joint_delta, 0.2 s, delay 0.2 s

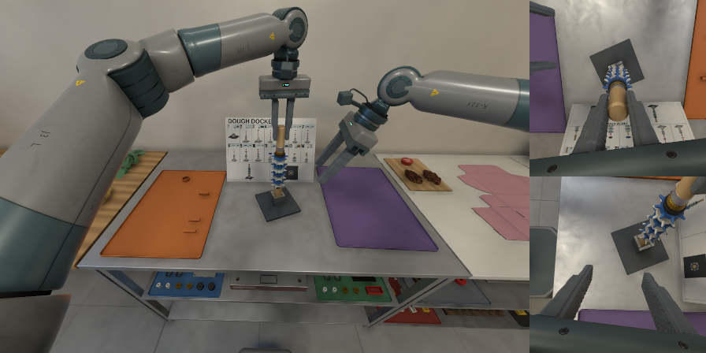R joints 111 49 -99 110 -65 69 -24, 571 -158 258, 6 42 -91, 99 -12 0, 74. L joints 110 5 -90 66 -73 99 -110, 660 -37 324, 1 0 -100, -13 99 0, 26. Torso joints 703. Base. Head 1 40. Camera 142 0 588, 77 2 -64, 2 -100 0

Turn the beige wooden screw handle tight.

L501499501498501502501518 B500500500 E501500
